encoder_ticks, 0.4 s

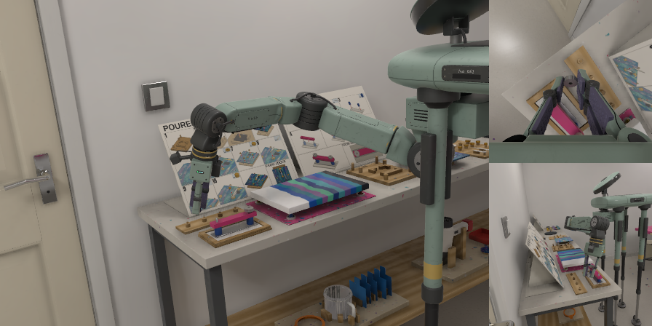R joints -30 111 -91 74 -87 93 49, 514 577 85, 29 11 -95, 79 -59 17, 23. Torso joints 580. Base. Camera -660 1100 539, 83 -48 -26, -52 -85 -9
1711,3313,1010,2891,1058,3102,2600,23,580,0,0,2048

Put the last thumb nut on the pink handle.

1723,3319,1024,2933,1046,3100,2428,17,579,0,0,2048
